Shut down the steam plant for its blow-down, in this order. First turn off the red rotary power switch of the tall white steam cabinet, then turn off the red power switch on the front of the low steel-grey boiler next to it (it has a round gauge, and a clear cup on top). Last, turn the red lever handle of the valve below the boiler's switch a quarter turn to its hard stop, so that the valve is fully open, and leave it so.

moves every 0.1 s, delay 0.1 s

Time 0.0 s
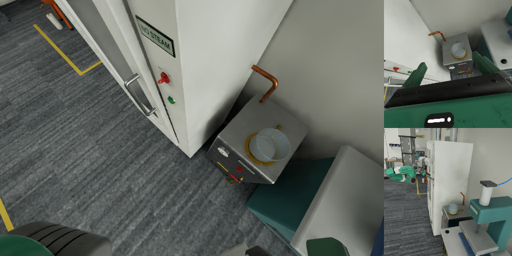C569 R536526228550558564574510434110e444516135

hold
B499502499
B496508496
B492517492
B488525489
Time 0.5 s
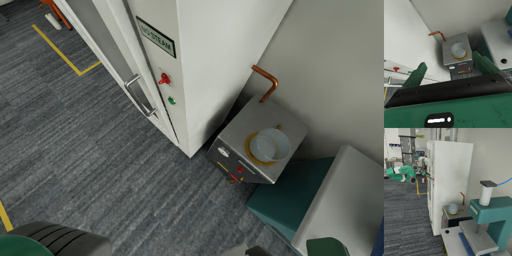C569 R536526228550559564574509434110e445516135

B483532485
B479539482
B476545479
B473550477
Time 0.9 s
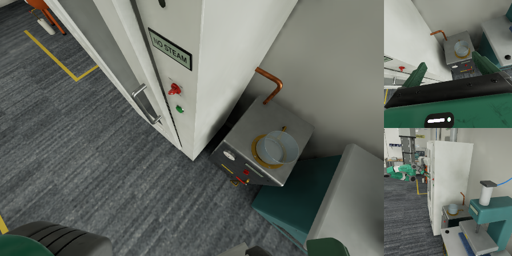C569 R536526228550559564574510434110e447516133

B470553475
B466556473
B463558471
B462557471
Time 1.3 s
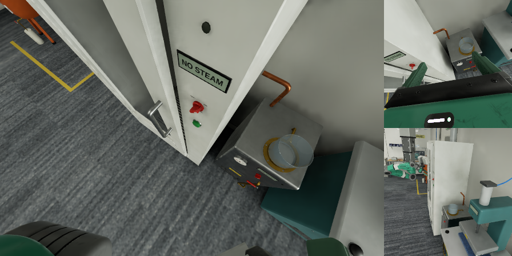C569 R536526228550559564574510434110e448516133

B461556472
B461554473
B462552474
B462548475
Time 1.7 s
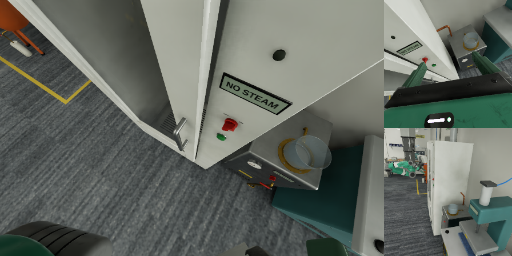C569 R536526228550559564574510434110e448516133

B464543477
B468538479
B472532482
B476525485
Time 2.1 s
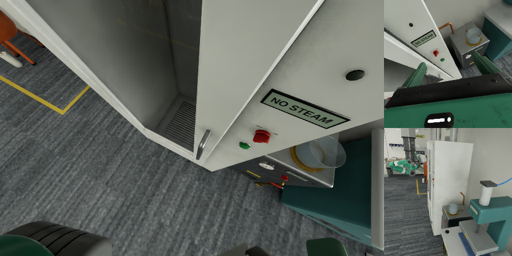C569 R536526228550558564574510434110e447516134

B482519489
B488513493
B494506497
hold
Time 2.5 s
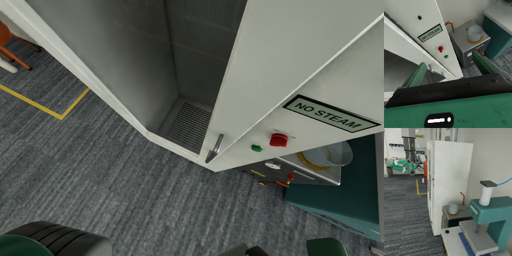C569 R536526228550558564574510434110e445516135

hold
hold
hold
R503504505504499501486
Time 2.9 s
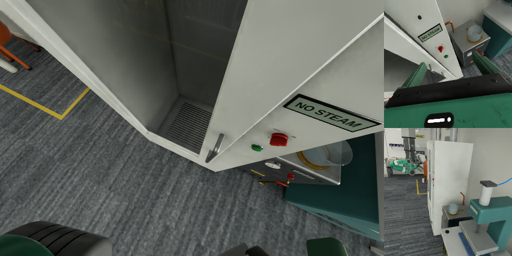C569 R536526228550559564574510434110e444516135

R506510511508498502473
R509515517512497503500
R511520521516496504481
R511523523518497505500
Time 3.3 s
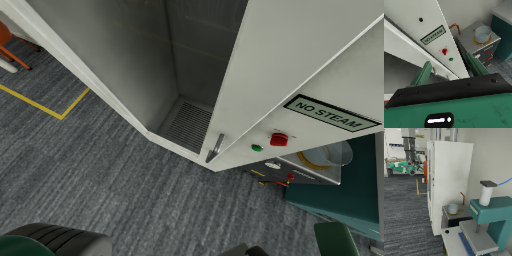C569 R539531233545551573576521438074e449520133

R510525523518498505487
R508527523518499506500
R508529524518500506486
R507531524518500507500
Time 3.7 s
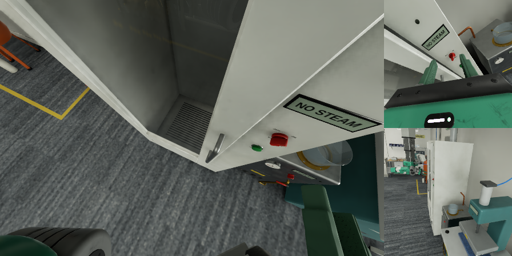C569 R543542243539532586575543450046e461533130

R506533523518501507495
R504535523518503507500
R503535523517504506500
R502530519514504505500
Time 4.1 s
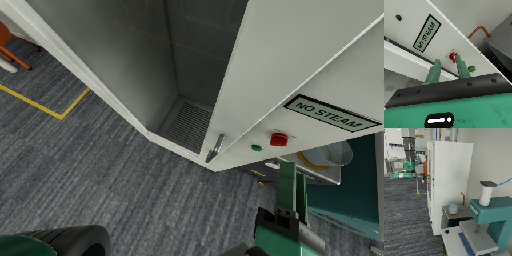C569 R546557253539512591569562463036e471549130

R501524514511504504500
R500517508507503502500
R500509505503501501500
R500504502
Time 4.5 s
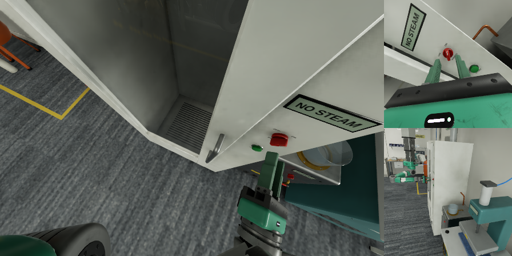C569 R546566259543500590564570470036e476563132

hold
hold
hold
R503499507
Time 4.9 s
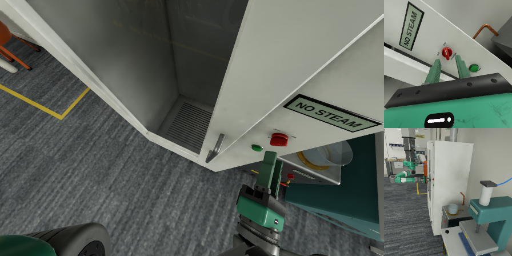C569 R546567259543500590564570470036e476564132

R506498515
R508498518
R507499517
R506499513
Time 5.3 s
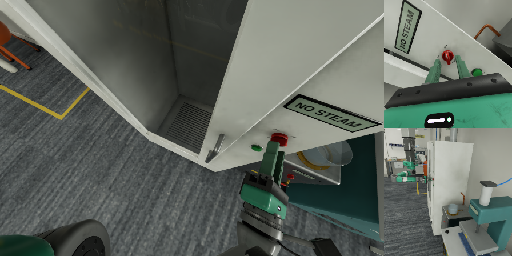C569 R549566265542500591564570470036e485558134

R505499509
R502500505
hold
hold
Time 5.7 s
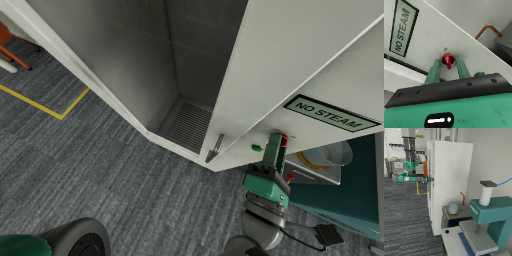C569 R551566269543500590564570470036e492553137

R500500500500501500464
R500500500
hold
hold
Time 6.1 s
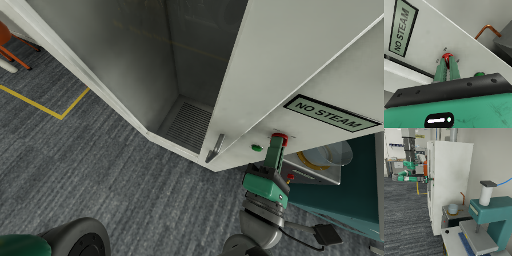C569 R551566269543500590564570469009e492552137

hold
hold
R500500500496500491500
R500500500490500479500
R500500500484500467500
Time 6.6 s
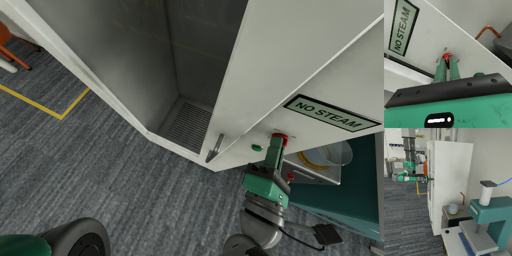C569 R551566269543500590568566468009e492552137

R500500500480500457500
R500500500478500453500
R500500500477500453500
R500500500477500453500
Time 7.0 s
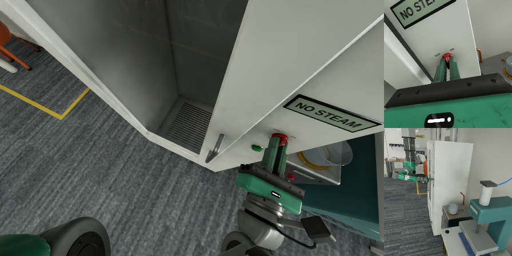C569 R551566269543499590590507457009e495541138

R500500500478500456500
R499500500482500463500
R499500500486500472500e502487505
R499500500492501485500e499499499
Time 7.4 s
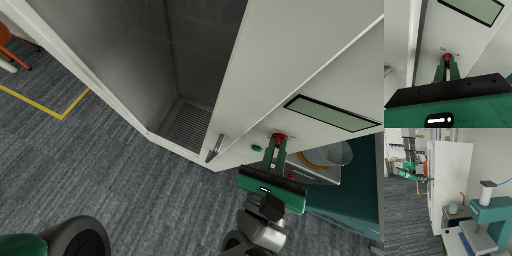C569 R551566269543499590571439466009e499526143

hold
hold
hold
R499500500499500499517
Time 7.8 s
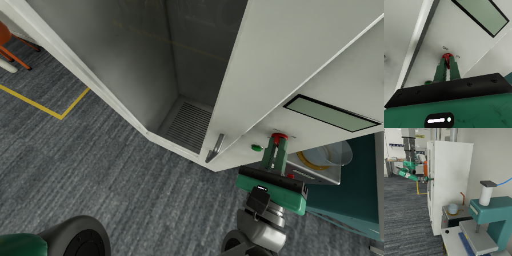C569 R551566269543500590563428470009e498527143

hold
R500500500
hold
R499500496500500500504
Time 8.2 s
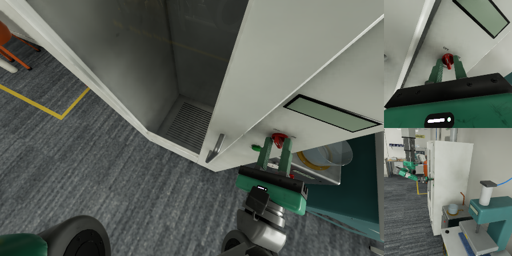C569 R551566269543500590562427471026e498526143

R495500489
R493502484499500504504
R494506484497501511500
R496510486496501517500e479496492
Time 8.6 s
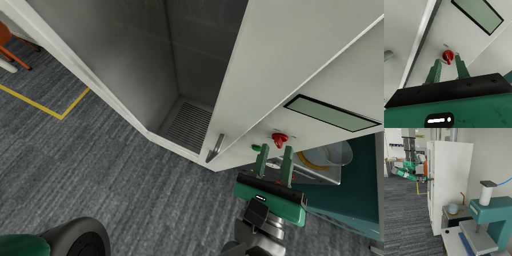C569 R548566264543503590565430471034e493526140

R498515488496501518500e483502492
R501521488495502518500e489503494
R504526488495502518500e495503497
R505530488495503519503e499505498
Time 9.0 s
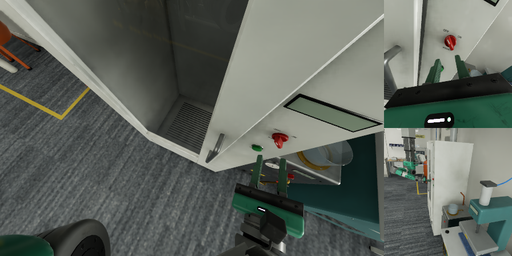C569 R548574258542520588581448473034e486526137

R506534489494504519500e504506500
R508538489494504518500e510501503
R509541490494505517500e518494510
R511544489493506517500e523489514
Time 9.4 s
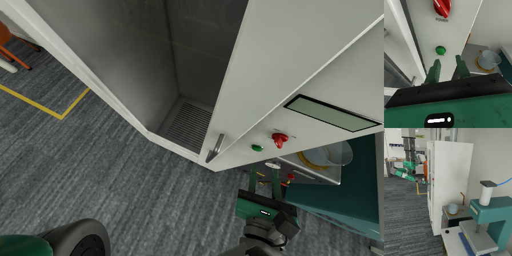C569 R551589254539538584591470472037e488529137

R512547489493507517500e528488518
R513548490494507517500e533488523
R514551490493508517500e536491526
R514551490493508516500e536495527
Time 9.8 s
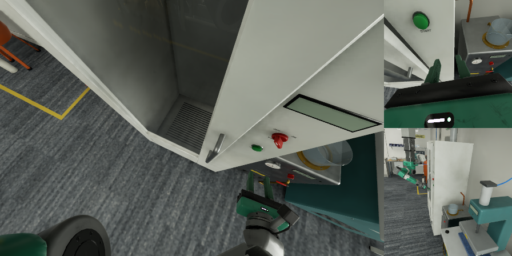C569 R556610250535555576593491464037e499526144

R514551490493509515500e535498528
R513546491493508513500e531501526
R510536493494506510500e525501523
R506523494496504506500
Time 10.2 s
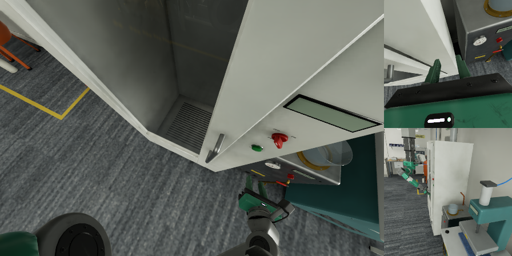C569 R562631246530568567588507454037e513529153

R502510497498502503500
R500502499499501501500
hold
hold
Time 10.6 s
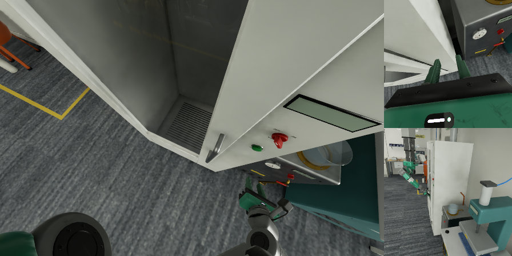C569 R563635245529571565587509451037e517529157

B502498501
B506494504
B512488508
B519481513
